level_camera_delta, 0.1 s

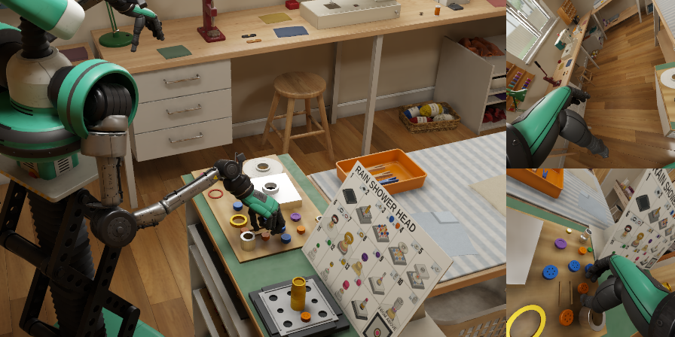R 32 1139 1406, -1 100 0, 98 1 -18, 32, tips 15 23 125, 24 71 125, 7 70 125, -10 40 66, -22 39 60. L -328 784 1881, 0 100 0, -61 0 -80, 96, tips 15 12 123, 21 -106 124, 4 -106 125, -13 -107 122, -28 -104 102. Base. Camera 1189, 0 56 83, 100 0 0

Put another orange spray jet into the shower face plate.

R499500500500500500500t500500500i500500500m500500500r500500499l501500500 B500500500
